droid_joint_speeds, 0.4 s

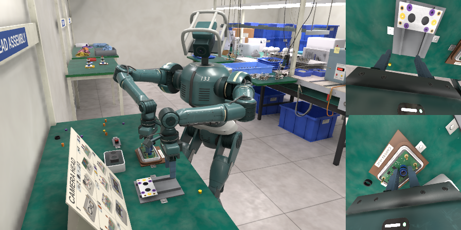R joints 103 16 -112 93 -78 72 -38, 450 -29 854, 0 0 -100, 93 36 0, 24. L joints 92 29 -92 67 -88 91 0, 578 197 895, -1 2 -100, -61 -79 -1, 63. Torso joints 315. Base. Camera 1231 717 1434, -74 -57 -36, -61 79 0

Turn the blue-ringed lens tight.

[-0.09, 0.03, 0.11, 0.00, -0.10, 0.09, -2.07, 0.78, 0.00, 0.00, 0.00, 0.00, 0.00, 0.00, 0.00, 0.43, 0.001, 0.000, 0.000, 0.000]
